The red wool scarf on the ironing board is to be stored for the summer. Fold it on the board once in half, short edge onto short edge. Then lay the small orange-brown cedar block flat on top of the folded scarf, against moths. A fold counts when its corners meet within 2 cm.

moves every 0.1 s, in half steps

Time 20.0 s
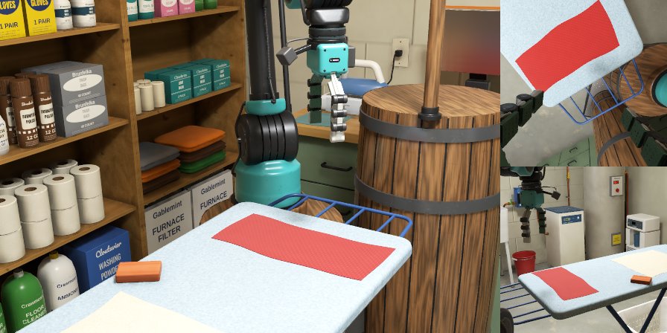C519 R532577519500600500482500598116

R501498501500500500460
R508502486500496500460
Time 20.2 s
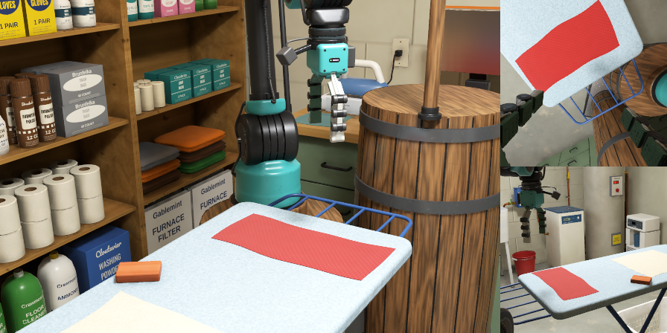C519 R533577519500600500481500598116

R517510460500492500460
R528520432500482500500
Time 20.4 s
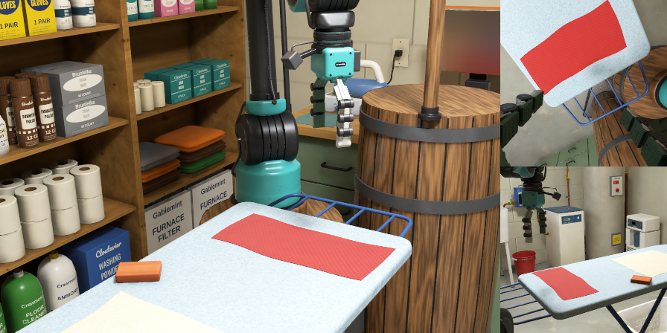C519 R534578515500600500479500598116

R540532412500472500500
R542542404500460500500
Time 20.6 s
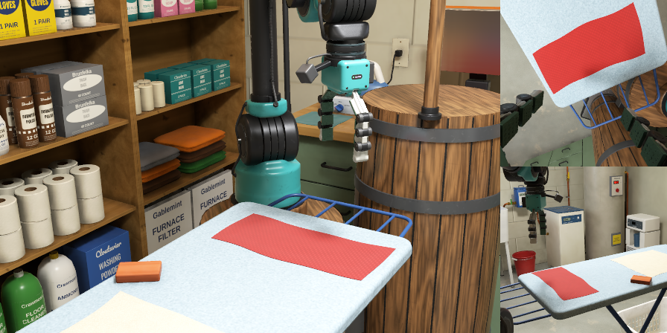C519 R540582503500600501465499594115

R541552405499450499500
R537562415499444499460
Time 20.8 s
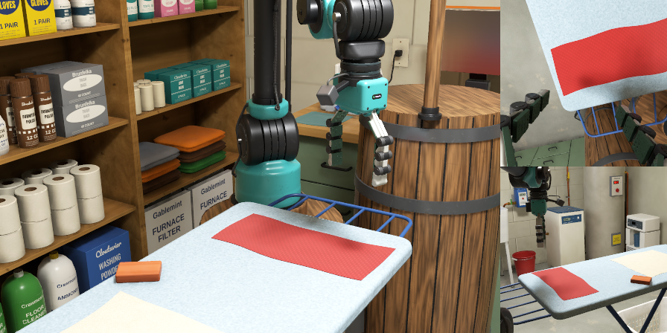C519 R544589492500600501447499585097

R533568428497440500460
R525572443497446500460
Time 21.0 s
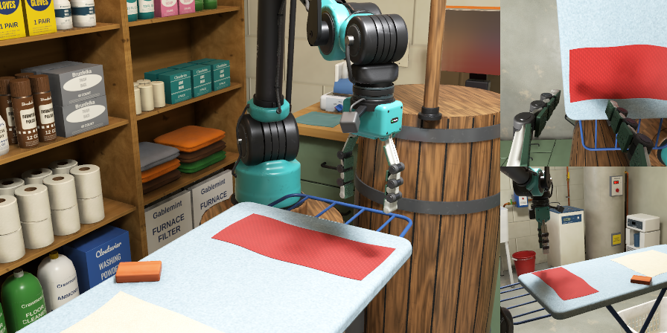C519 R547597485500600500429500571068

R518572462499456499467
R510562479499472499500
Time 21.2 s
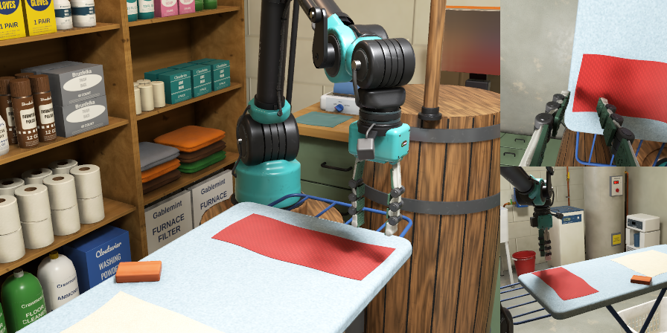C519 R549605481500600500420500560042

R504548493500488500500
R500528500
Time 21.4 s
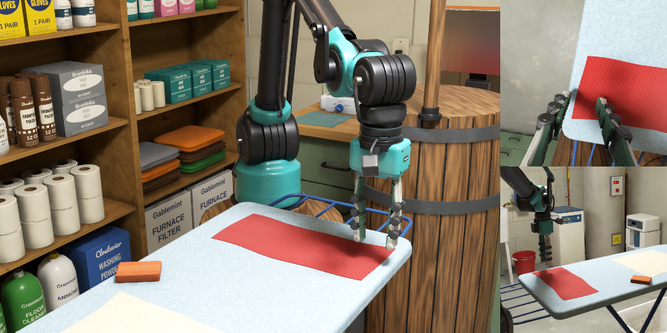C519 R549610481500600500418500557042

R501510501
hold
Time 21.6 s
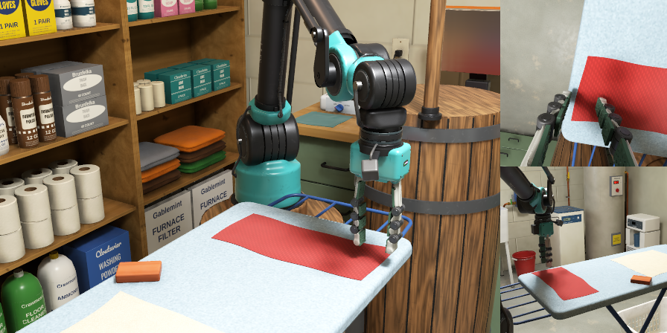C519 R549611481500600500418500557042

hold
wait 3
R499494504
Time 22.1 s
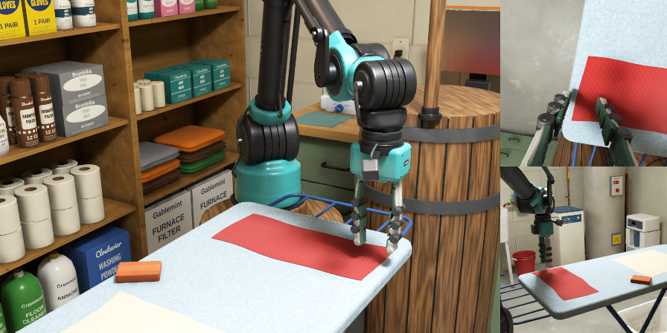C519 R549611480500600500418500557042

hold
hold
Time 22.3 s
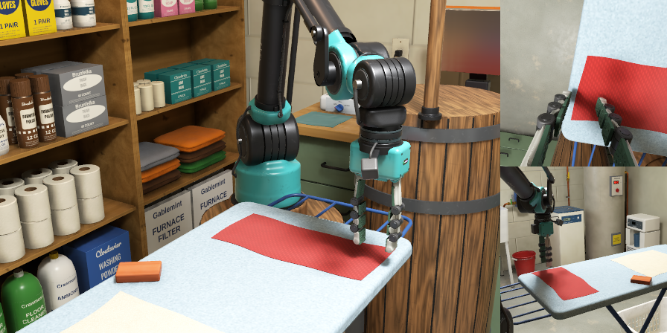C519 R549610481500600500418500557042

hold
hold
R500502503
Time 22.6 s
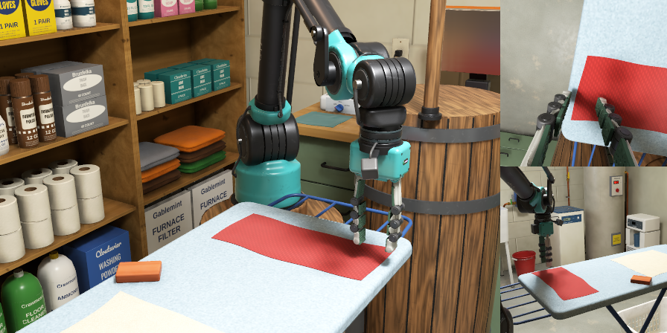C519 R549611481500600500418500557042

R500506503
R500508503
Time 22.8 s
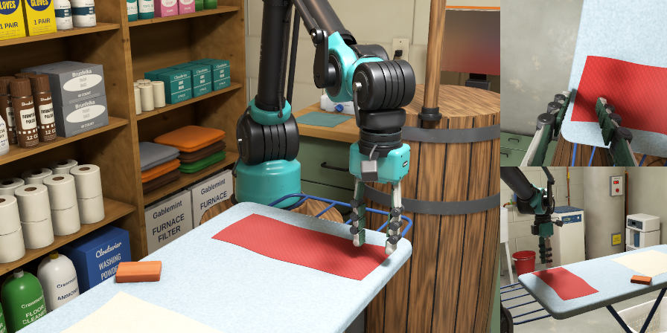C519 R549612481500600500418500557042

R500508503
R499508504
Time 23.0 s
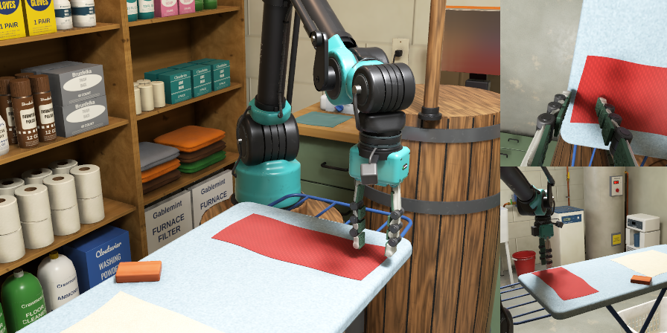C519 R549613481500600500418500557042

R499508504
R501508504
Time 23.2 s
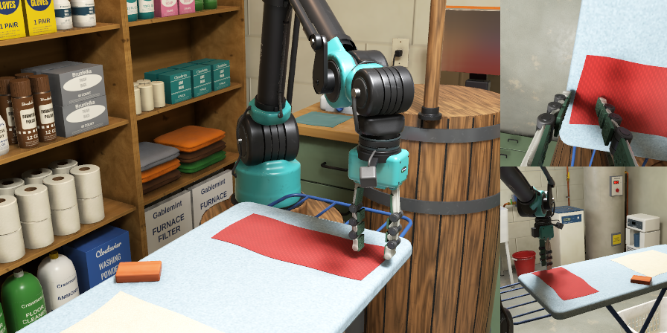C519 R549614481500600500418500557042

R501506504
R500506503
